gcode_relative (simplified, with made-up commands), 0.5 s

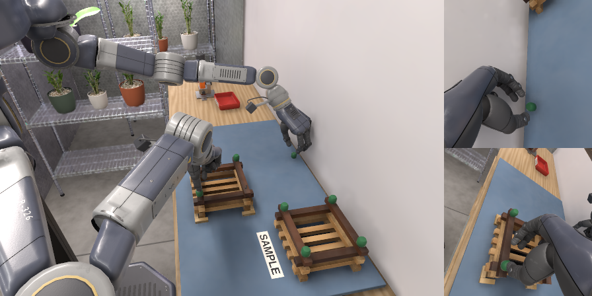R 397 -73 116, 1 -1 -100, 26 97 -1, 29, tips 14 24 123, 24 67 125, 7 68 125, -10 40 66, -22 39 60. L 717 89 63, 18 11 -98, -50 87 0, 27, tips 15 -26 125, 24 -68 125, 7 -67 125, -10 -40 66, -21 -39 60. Base. Camera 373 -596 586, 13 80 -58, 98 -18 -3

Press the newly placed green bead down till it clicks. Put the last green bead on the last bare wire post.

T1 G91 G1 X0.7 Y-0.1 Z9.5 A0.0 B0.0 C-0.2 S24.0
T1 M100 (thumb) 0.8 1.4 0.5
T2 G91 G1 X0.4 Y0.0 Z-0.5 A0.0 B0.0 C0.0 S26.8
